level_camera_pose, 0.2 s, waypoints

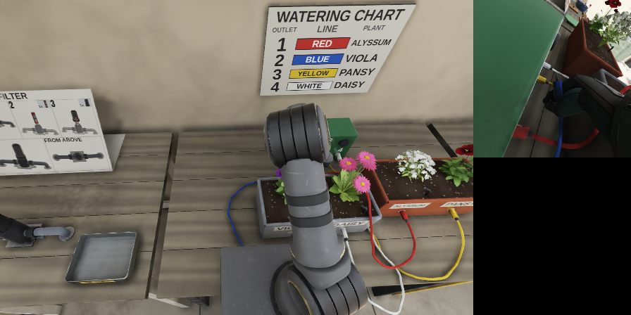R 285 662 464, -10 97 21, 97 15 -20, 0, tips 13 40 102, 20 44 104, 5 42 103. Base. Head -3 53. Camera 1558, 0 80 60, 100 0 0
R571665366490597521597515480000t500500500i500500500m500500500 B500500500 E500500

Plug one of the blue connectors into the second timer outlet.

R571665364490597520581520445000t501509496i498493498m499495498 B501500500
